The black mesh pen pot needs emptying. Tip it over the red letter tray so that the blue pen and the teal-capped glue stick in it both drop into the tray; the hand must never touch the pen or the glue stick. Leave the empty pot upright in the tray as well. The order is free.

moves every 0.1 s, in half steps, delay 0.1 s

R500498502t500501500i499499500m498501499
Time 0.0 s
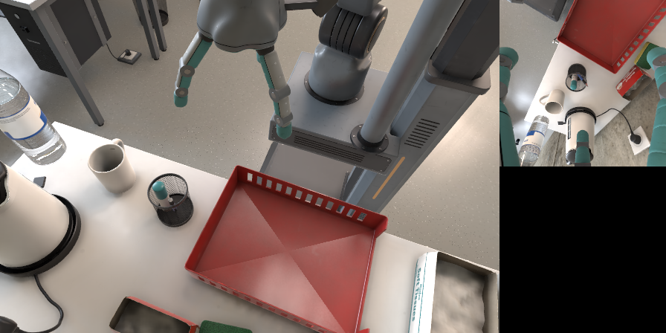C557 R497571324500600500465500406142t500418647i571541647m429541647e542507389

Rt500503500i495497501m489507494
Rt500514504i485491505
Rt500515504i484491504m492505495
Rt500513503i487492503
Rt500508501i491495500
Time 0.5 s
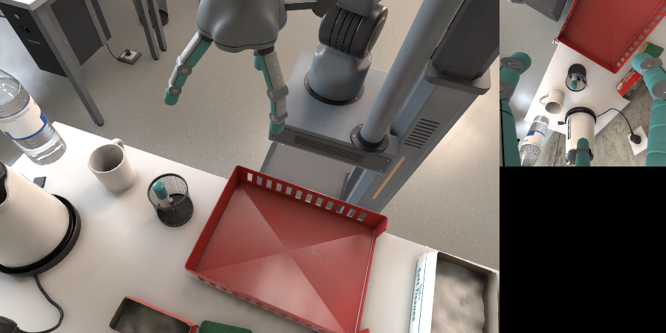C557 R497571324500600500465500406135t500432650i556532651m419547641e542507389

Rt500507500i493496499
Rt500506500i494497499
Rt500506499i493496498
Rt500507499i493496498
Rt500507499i494496498
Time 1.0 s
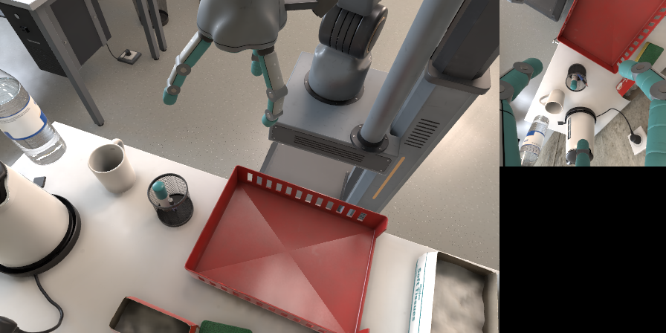C557 R497571324500600500465500406119t500444650i544525649m418548640e542507389

Rt500508498i494497498
Rt500507498
Rt500507498
Rt500505498
Rt500502499
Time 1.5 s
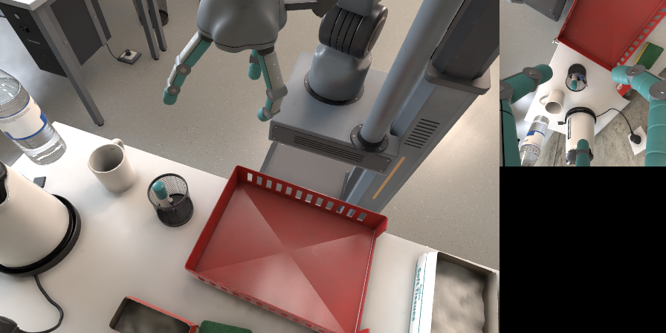C557 R497571324500600500465500406106t500455648i538522647m418548640e542507389

hold
R500498504
R500496506
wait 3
R498500504498500500500
R491510513492500498500
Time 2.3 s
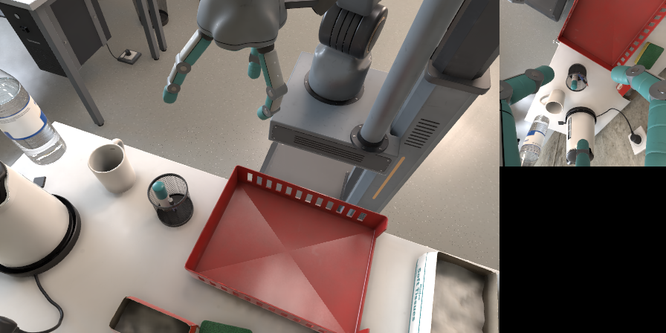C557 R497571324500600500465500406105t500456647i537522647m418548640e543507389

R477524525484502499500
R462542542472502498500
R449560555464504496500
R442574562458504495500
R438584566456504495500
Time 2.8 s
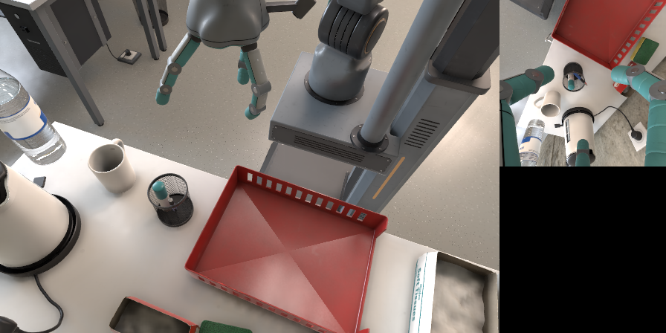C557 R492577329502599487464489407105t500456647i537522647m418548640e544506396

R438590566456504497500
R438596564456506497500
R439600560458506497500
R441604558458506497500
R445606551456506497500
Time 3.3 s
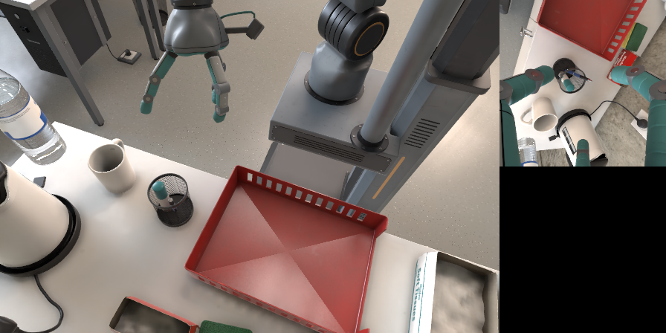C557 R480596341505590457461462416105t500456647i537522647m418548640e539506402

R449608547456504497500
R452610539456504497500
R458612531456504497500
R463610520456506497500
R471608510456506499500
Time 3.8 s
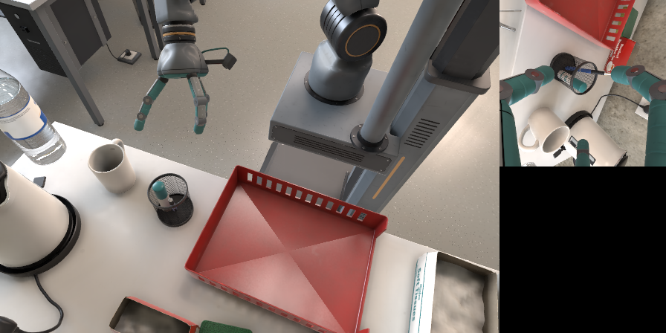C557 R469618349507572431456440433105t500456647i537522647m418548640e516513403

R478594501460506498500
R488580495466504500500
R493558490474502500500
R499542490482502499500
hold
